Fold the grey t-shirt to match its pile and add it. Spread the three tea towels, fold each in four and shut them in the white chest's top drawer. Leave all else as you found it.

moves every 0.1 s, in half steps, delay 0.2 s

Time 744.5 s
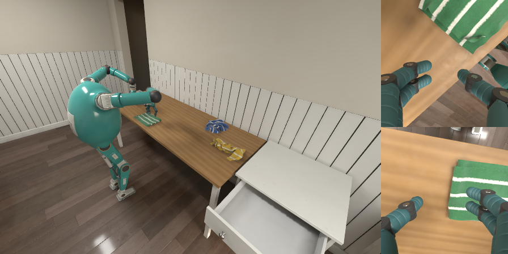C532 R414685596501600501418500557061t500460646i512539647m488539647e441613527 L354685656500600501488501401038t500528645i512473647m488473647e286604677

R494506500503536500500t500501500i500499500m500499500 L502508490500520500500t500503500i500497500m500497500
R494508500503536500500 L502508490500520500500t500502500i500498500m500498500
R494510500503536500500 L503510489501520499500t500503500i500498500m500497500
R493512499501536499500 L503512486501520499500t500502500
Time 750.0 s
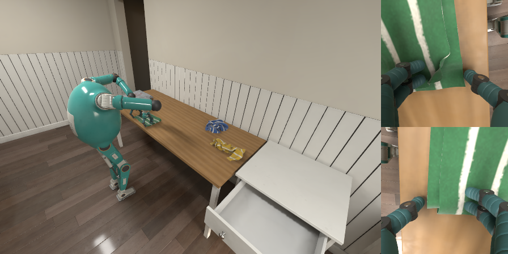C532 R401717598504600506553492584056t500463645i512536646m488536647e439635535 L360717637507600504414508449053t500536645i512466646m488466646e303624675

R500500500t500509499i500492499m500492499 L499502501t500495500
R500502500t500503500i500495500m500495500 Lt500499501m500504500
R500506500t500500501 L500504500t500501502i500502501m500502501
R501506501i500499501m500499501 Lt500502502i500500501m500501501
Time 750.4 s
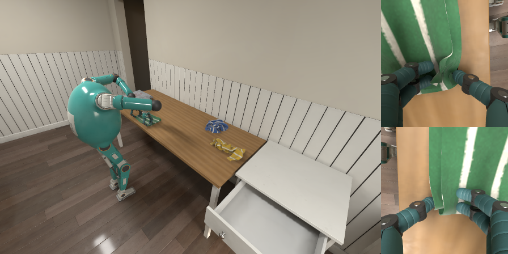C532 R401717598505600507553491584025t500481643i512523645m488523645e439635535 L360717637508600505414509449024t500520643i512478645m488478645e303624675

R500506500t500498502i500500501m500500501 L500506500m500500501
R500508500m500501501 Li500500501m500501501
L500506500t500502501m500500501
R500506500t500497502i500501501 Lt500503501i500499501
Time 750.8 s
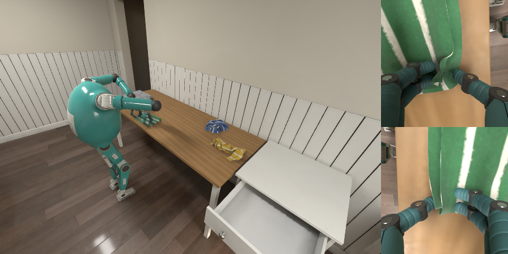C532 R401717598505600508553491584024t500481643i512521645m488521646e439635535 L360717637508600505414509449025t500520644i512479645m488478646e303624675

Rt500494502i500504501m500504501 Lt500505501i500496500m500497500
Rt500490502i500506501m500507501 Lt500508502i500494501m500494501
R500504500t500489502i500507501m500507501 L499504499t500509502i500493501m500493501
Rt500488502i500507501m500506500 Lt500510502i500494501m500493501
Rt500488502i500506501m500505500 Lt500511502i500495500m500493501
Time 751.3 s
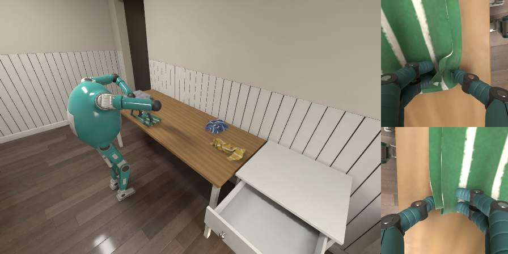C532 R401717599505600507553491584031t500478644i512525646m488526647e439635535 L360717637508600505414509449030t500522644i512474646m488476646e303624675

Rt500488502m500502500 Lt500511502i500498500m500494501
Rt500488502i500503500 Lt500511502
Rt500499501i500498500m500498500 Lt500501501i500502500m500501500
Rt500506500i500493499m500495499 L497504500t500493499i500506499m500507499
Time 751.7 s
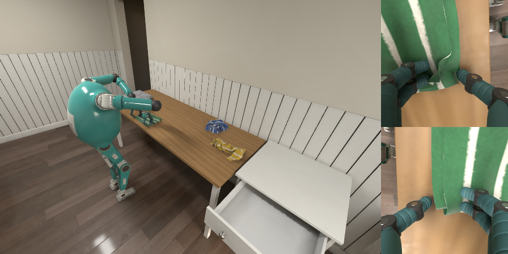C532 R401717599505600507553491584041t500472644i512530647m488530647e439635535 L360717637508600504414509449039t500527645i512471647m488470647e303624675

R500504497t500512498i500489498m500491498 Lt500488497i500510498m500511498
R501504499t500514496i500488497m500489497 Lt500486496i500511497m500512497
Rt500513496i500489497m500489498 L501504501t500488497i500510498m500511498
R500502500t500507498m500493499 Lt500493499
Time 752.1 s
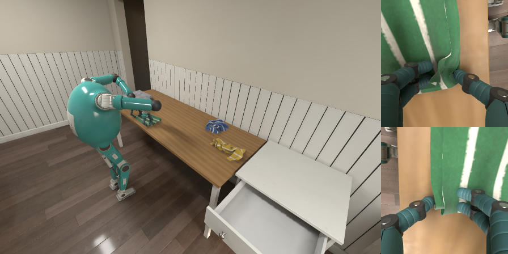C532 R401717598505600507553491584023t500482643i512522645m488522645e439635535 L360717637508600504414509449021t500517642i512479645m488478645e303625675

R499504499t500501501i500497500m500498500 Lt500499501i500503500m500503500
Rt500498502i500500501m500501501 L499504499t500502502i500501501m500501501
R500504500t500497503i500501502 L499506499t500503502i500500501m500499501
R500506500t500497502m500502502 Lt500503502i500499501m500499501
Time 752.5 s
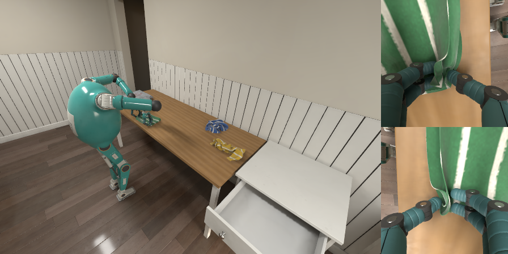C532 R401717598505600508553491584012t500487642i512517644m488516644e439635535 L360717637508600505414509449011t500512642i512483644m488484644e303625675

Lt500503502
L500508500t500503502m500498502
Rt500497501i500502501 Lt500504501i500499501
Rt500495502i500503502m500503501 L500506500t500506502i500498502m500497502
Rt500493502i500504502m500504501 Lt500508502i500497501m500496501
R500506500t500492502i500505502 L499506499t500508502i500497501m500495501
Rt500492502m500504501 Lt500508502i500496500m500495501
R501504499t500491502i500506501 L499504501t500509503i500496501m500495502
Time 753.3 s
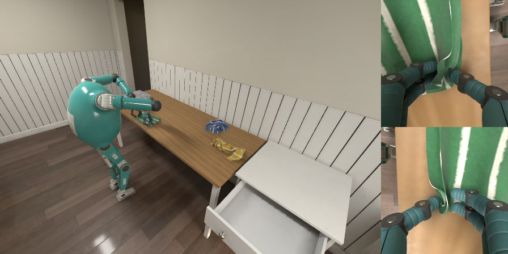C532 R401717599505600508553491584016t500485644i512517645m488518646e439635535 L360717637508600505415509449015t500515644i512482646m488484645e303625675

Rt500498501i500501501m500500501 Lt500502501i500501500m500499501
Rt500504500i500497500m500496500 Lt500496500i500506499m500503500
Rt500509498i500492499m500492498 Lt500490497i500510497m500508498
Rt500512496i500490497m500490497 Lt500489496i500510497m500509497
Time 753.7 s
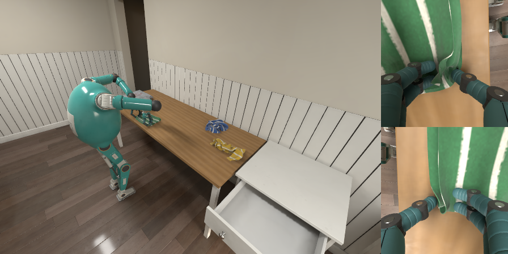C532 R401717599505600508553491584022t500481644i512519646m488520647e439635535 L360717637508600504414509449020t500518644i512480646m488481646e303624675

Rt500512496i500490497m500490497 L500504500t500490496i500509497m500509497
Ri500492498 Li500507498
Rt500504499i500495499 L500504500t500496499m500503500
R500506497t500501501i500497500m500496500 L500506500t500498500i500504499
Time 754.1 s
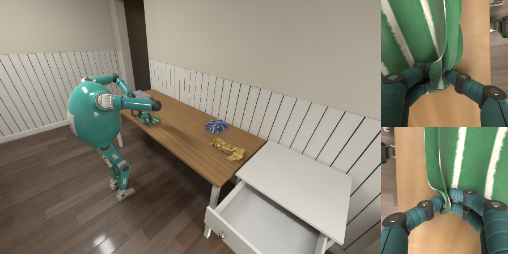C532 R401717599505600508553491584004t500492642i512512644m488513645e439635535 L360717637508600505414509449003t500508641i512488644m488489643e303625675

Rt500499501i500498500m500498500 Lt500499501i500503500m500500501
Rt500498501i500499500m500499500 Lt500501501i500502500m500499501
R499506499499500501500t500503499i500496499m500497499 Lt500496499i500505499m500502500
Rm500496499 Lt500493497i500508498m500505499
Rt500508497i500493498m500493498 Lt500492497
R500508497t500509496i500492497m500492497 Lt500492497i500509498m500506499
R500506497t500509496i500491497m500492497 Lm500506498
R500506497 Lt500491496i500509497
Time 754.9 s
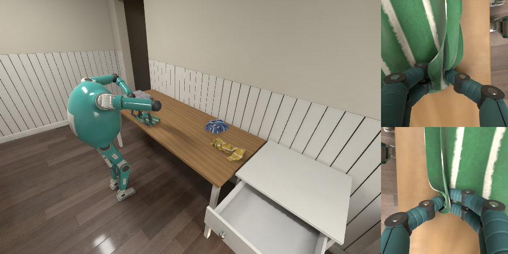C532 R401717599505600508553491584003t500492643i512511645m488511645e439635535 L360717637508600505415509449002t500509643i512488645m488490644e303625675

Lm500506498
Li500509497
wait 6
R500498497 L500498500
R501488499 L500488500
R503476500m500492497 L501474501m500507498
R501464501t500509496i500491497 L504462504t500490496i500509497
R503460503 L504460504
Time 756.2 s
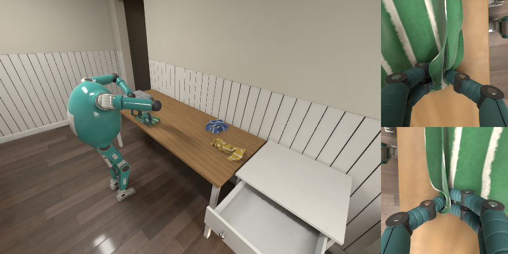C532 R401715599505600507553491584001t500493643i512510645m488510645e439634535 L360716637508600504414509449002t500509643i512489645m488491645e302623675

R504462504501500499500 L504462504503498500500
R506464506501502496500 L508462506t500489495i500509496m500508497
R506464506m500493498 L510464507503498500500i500510496
R504472507501502499500 L507472507501498499500
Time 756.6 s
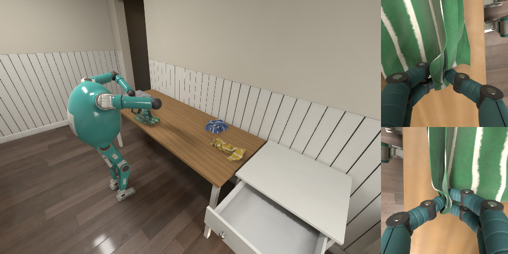C532 R402707599506599508553490584000t500493643i512510645m488509644e440629534 L361707638508600506415510448001t500509644i512490646m488490645e302617675

R504482504 L503482506501498499500
R503492503t500509496i500490497 L503492503
R501498501
hold
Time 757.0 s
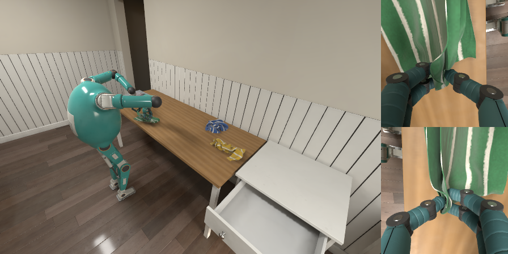C532 R403701600507599509554489583000t500493643i512510645m488508645e440627534 L363702640509599507416511447001t500509644i512490646m488490645e301615675

Rt500510496i500490496m500493497
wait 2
R500504500m500492497
Rt500510495 L500504500
Ri500489496
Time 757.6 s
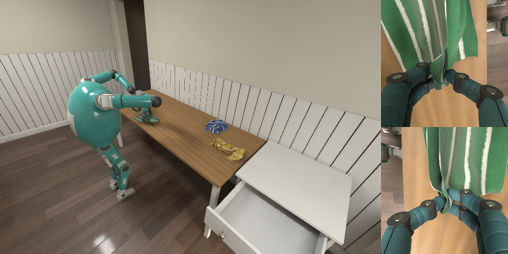C532 R403701601507599509554489583000t500493643i512510646m488508645e440626534 L363701640509599508416511447001t500509644i512490646m488490645e301615675

hold
Rt500511495
hold
R497504500 L497504500
R496510499 L496510499
R496520496499498501500i500489495 L493520496499502501500
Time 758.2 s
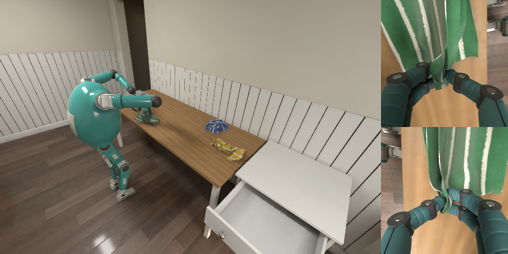C532 R403702601507599509554489583000t500493644i512510646m488508645e440627534 L363702640509599508416511447001t500509644i512490646m488490645e301615675

R496526496 L492528494496504501500
R496530496499498501500 L493532496
R496530496497498503500 L494534497497502500500
R496530496 L494534494
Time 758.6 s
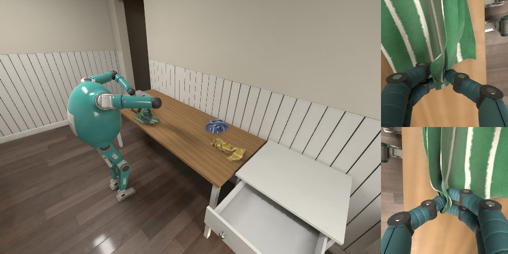C532 R402707600506599508553490584000t500493644i512510646m488508645e440630535 L361707639508600506415510449001t500509644i512490646m488490645e301618675

R496530496 L496534496499500501500
R497524497e500508503 L496530496
R499518499 L497522497
R500510500 L500512500
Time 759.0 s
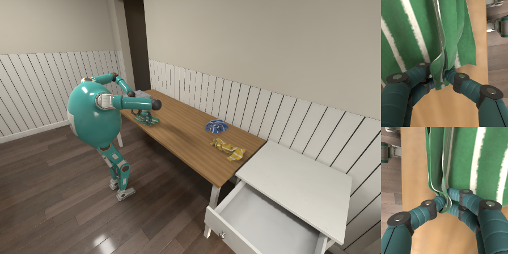C532 R401712599505600507553491584000t500493644i512510646m488508645e439633535 L361714638508600504414509449001t500509644i512490646m488490645e301622675

hold
hold
L499502499
hold
hold
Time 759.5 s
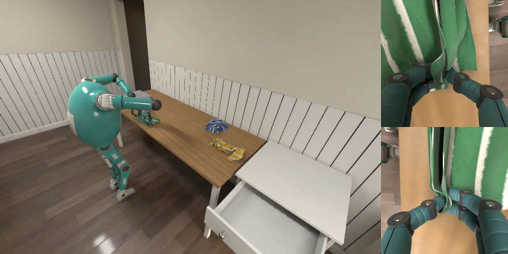C532 R401714599505600507553491584000t500493644i512510646m488508645e439634535 L360716638508600504414509449001t500509644i512490645m488490645e302624675

L493506499506500492500t500490496i500508497m500508497
L490510496510500485500t500497499i500503499m500503499
L490508496t500507501i500495501m500495501e494502503
L494502497500500500500t500508502i500494501m500494501e503494500
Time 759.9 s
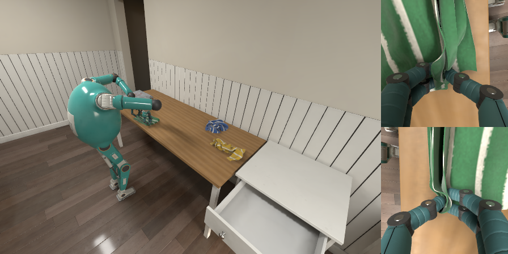C532 R401714599505600507553491584000t500493644i512510646m488508645e439634535 L360716637512599507415514449001t500509644i512490646m488490646e300625676

L496500499497500506500t500514502i500489501m500489501
L496500496497500506500t500510502i500494501m500492501
L494502497499500504500t500515501i500492500m500489500
L494502497499500504500i500497500m500496500
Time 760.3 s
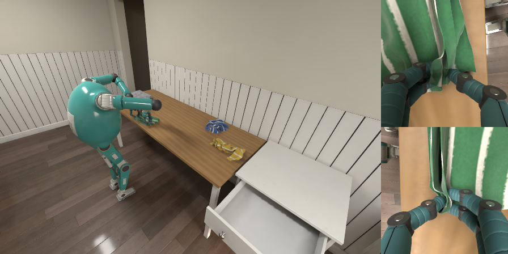C532 R401714599505600507553491584000t500493644i512510646m488508645e439634535 L359717637513599508415515449013t500515645i512484647m488484646e301624676

L494502497497500503500t500515501i500494500m500495500
L494504497497500503500t500513500i500495500
L494504497t500512500i500494500m500496500
L494504497500500503500t500512500i500494500m500495500
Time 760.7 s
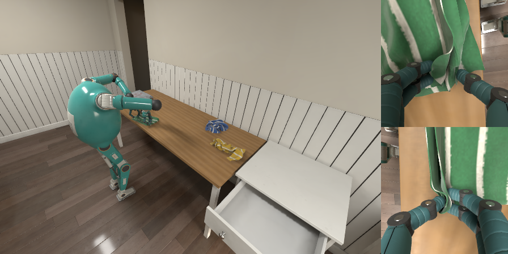C532 R401714599505600507553491584000t500493644i512510646m488508645e439634535 L358716636510599506415512449032t500526645i512478647m488476647e301624676

L494504497499500504500t500510501m500495500
L493504499t500510501i500495500m500494500
L493502499
L493504499t500509501i500495500m500495500
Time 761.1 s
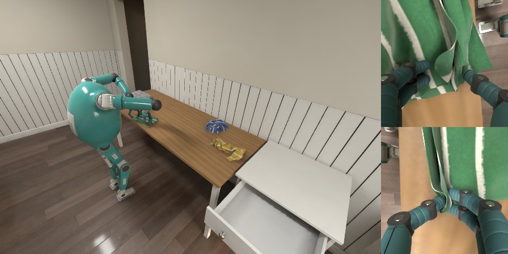C532 R401714599505600507553491584000t500493644i512510646m488508645e439634535 L357717635508600505415509449048t500536644i512471647m488471647e301624676

L494504497499500501500
L493504496t500505501
Lt500504500i500501500m500501500
Lt500495499i500506499m500505499
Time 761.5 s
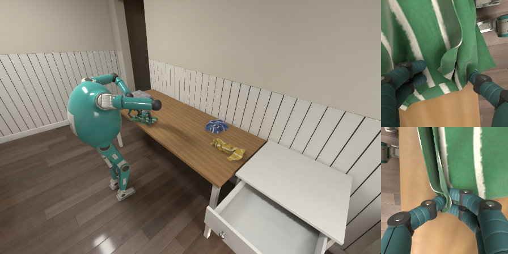C532 R401714599505600507553491584000t500493644i512510646m488508645e439634535 L355716634507600504415508449059t500542645i512466647m488465647e301624676

Lt500488498i500510498m500509498
Lt500483498i500512498m500512498
Lt500488499
Lt500494500i500505500
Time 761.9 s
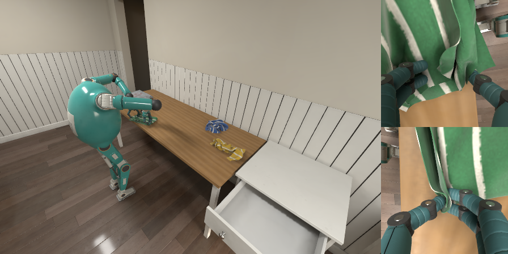C532 R401714599505600507553491584000t500493644i512510646m488508645e439634535 L355717634506600504415507449046t500535644i512472646m488471645e301624676

Li500503501m500503501
Lt500500501
Lt500501501
hold
hold
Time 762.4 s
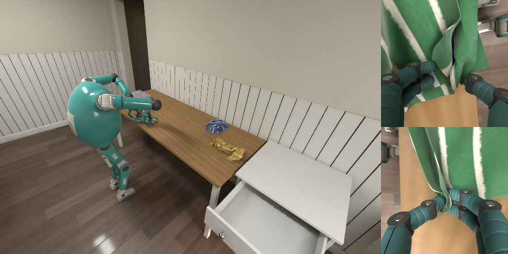C532 R401714599505600507553491584000t500493644i512510646m488508645e439634535 L355717634507600504414508449030t500527644i512480646m488479646e301624676

hold
L500496500t500501501
L500492500
L500490500
L500490500t500506501i500488501m500488501
Lt500509500i500485501m500485501
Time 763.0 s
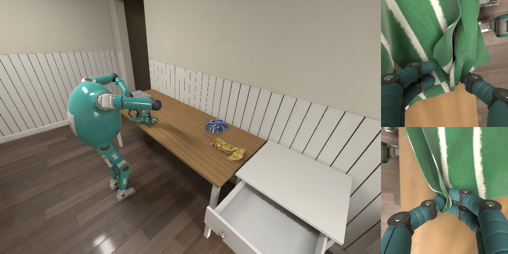C532 R401714599505600507553491584000t500493644i512510646m488508645e439634535 L355716634507600504414508449031t500528645i512480646m488479646e301624676

hold
Li500493500
hold
Lm500499500
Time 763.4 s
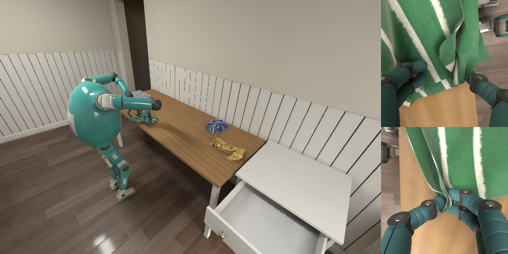C532 R401714599505600507553491584000t500493644i512510646m488508645e439634535 L355715634507600504414508449052t500536645i512467647m488466647e300623676

hold
R501500501 L501500501 B499500500
R504500504 L504500504 B497500500
R507500507 L507500507 B495500500
R510500510 L510500510 B493500500
R513500513 L513500513 B491500501
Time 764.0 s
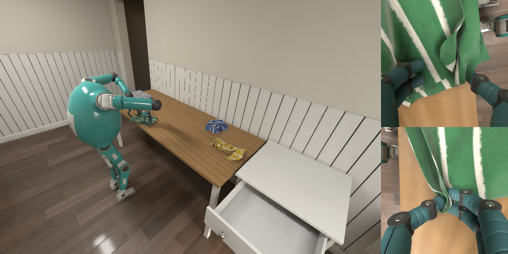C532 R401714599505600507553491584000t500493644i512510646m488508645e439634535 L355715635507600504414508449055t500537645i512465647m488465647e300623675

R514500514 L517500514 B489500501
R517500517 L518498516 B487500500
R520500517 L518498519 B486500500
R521500519 L520500520 B485500501
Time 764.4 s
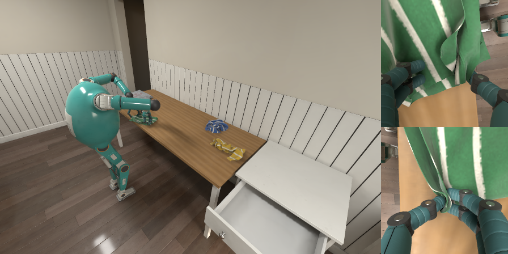C532 R401714599505600507553491584000t500493644i512510646m488508645e435634533 L355715634507600504415508449055t500537645i512465647m488465647e297623672

R521500521 L521500521 B485500501
R521500521 L522500523 B484500500
R522500520 L522500523 B484500500
R522500520 L521500522500502500500 B484500501
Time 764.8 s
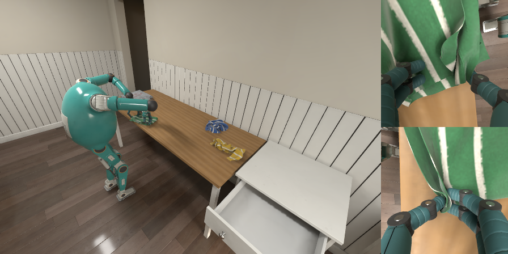C532 R401714599505600507553491585000t500493644i512510646m488508645e430634530 L355715634507600504415508449055t500537645i512465647m488465647e293623666

R521498522 L520500520 B485500501
R520500520 L520500520 B486500501
R518500519 L518500519 B487500500
R517500517 L517500517 B488500500
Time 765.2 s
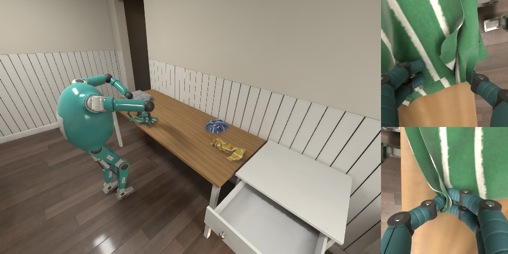C532 R401714599505600507553491585000t500493644i512510646m488508645e425634528 L354715634506600504414508449055t500537645i512465647m488465647e290623661

R514500514 L515500513 B490500500
R510502510 L511500511 B492500501
R508502509 L508500509 B494500501
R507500504 L506500506 B496500500
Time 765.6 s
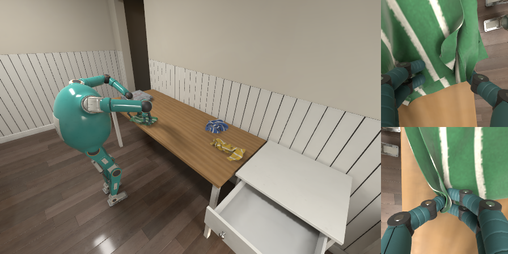C532 R400714599505600507553491585000t500493644i512510646m488508645e421634526 L354715634507600504414508449055t500537645i512465647m488465647e288624657

R506500503 L504500501
hold
hold
hold
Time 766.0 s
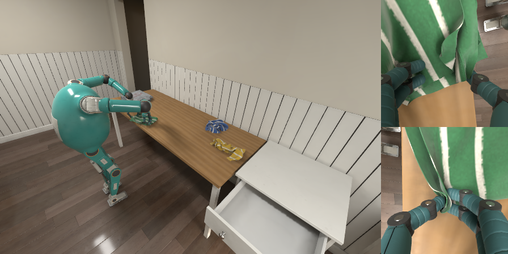C532 R401714599505600507553491585000t500493644i512510646m488508645e420634526 L354715634507600504414508449055t500537645i512465647m488465647e288624656

hold
Lt500501500i500499500m500499500
R500500500 L497500497497500503500t500502500i500498500m500498500
L496500496497498506500t500504500i500496500m500496500
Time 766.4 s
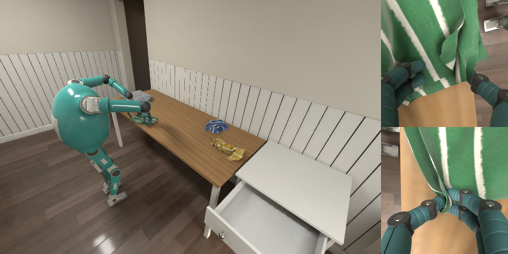C532 R401714599505600507552491585000t500493644i512510646m488508645e420634526 L354715634507600504414508449055t500537645i512465647m488465647e288624657

L497498494497496506500i500496500m500496500
L497498494497496503500t500503500i500496500m500496500
L496498496499496501500t500504500i500496500m500496500
L496500496499496501500t500504500i500496500m500496500
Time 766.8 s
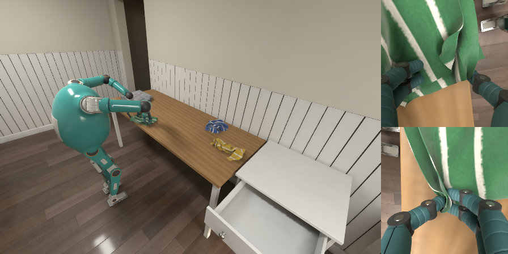C532 R401714599505600507553491585000t500493644i512510646m488508645e420634526 L354714633503600502415504447062t500540645i512461647m488461647e289624656

L496498496499496504500t500505500i500495500m500496500
L496498496499496504500m500496500
L497498494499496501500t500504500i500495500m500495500
L496500496499496501500t500504500
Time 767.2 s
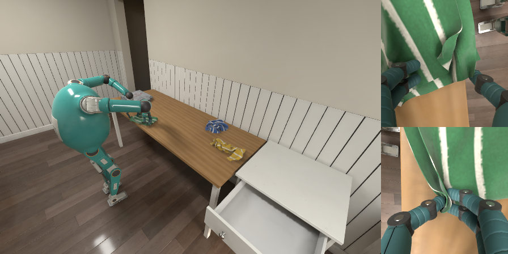C532 R401714599505600507553491585000t500493644i512510646m488508645e420634526 L353714632501600501417502445071t500545645i512457647m488457647e289624656

L496500496t500505500i500495500m500495500
L496498496499498501500
L496498493499496501500t500505500i500495500m500495500
L497498494t500503500
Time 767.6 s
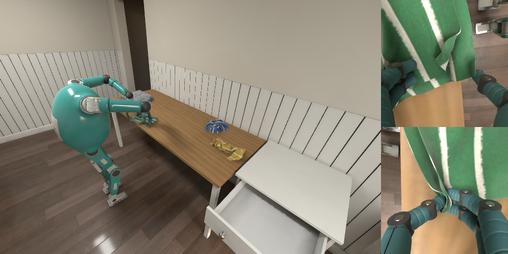C532 R401714599505600507552491585000t500493644i512510646m488508645e420634526 L352714631500600500418500443079t500549645i512452647m488452647e289624656

L497498494499498501500t500505500i500495500m500495500
L496498496499498501500t500503500i500497500m500497500
L494500494499498501500t500505500i500495500m500495500
L494500494t500502500i500498500m500498500
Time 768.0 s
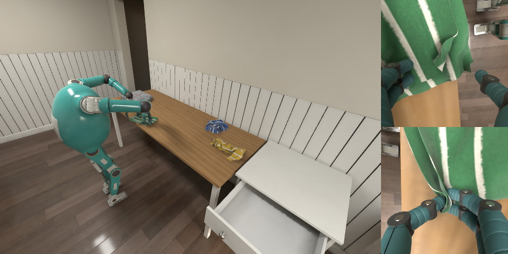C532 R401714599505600507552491585000t500493644i512510646m488508645e420634526 L351713630499600499419499441091t500554646i512447647m488447647e289623656

L496502493500498500500
L497502491503498497500t500499500i500501500m500501500
L496504490503498497500
L494504491503498497500t500498500i500502500m500502500
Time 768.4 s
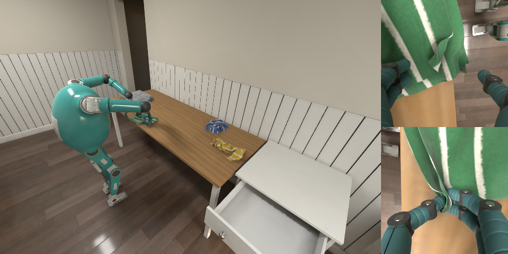C532 R401714599505600507552491585000t500493644i512510646m488508645e420634526 L350713629499600499420499440096t500557646i512444647m488444647e288623656

L494504491504498496500t500495500
L496504490503498494500t500498500i500502500m500502500
L496504490501498496500t500498500
L496504490503498497500t500493500i500506500m500506500
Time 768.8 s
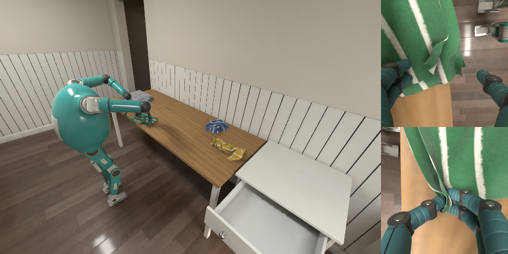C532 R401714599505600507552491585000t500493644i512510646m488508645e420634526 L349714627502600502421502439092t500555646i512446647m488445647e288623656

L497502494t500499500i500501500m500501500
Lt500494500i500506500m500506500
L500500500t500504500i500498500m500498500
hold
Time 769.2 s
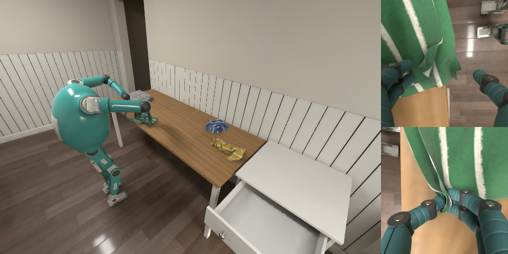C532 R401714599505600507553491585000t500493644i512510646m488508645e420634526 L349715625504600503422505438083t500550646i512449647m488449647e288624657

hold
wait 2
L500498500
hold
hold
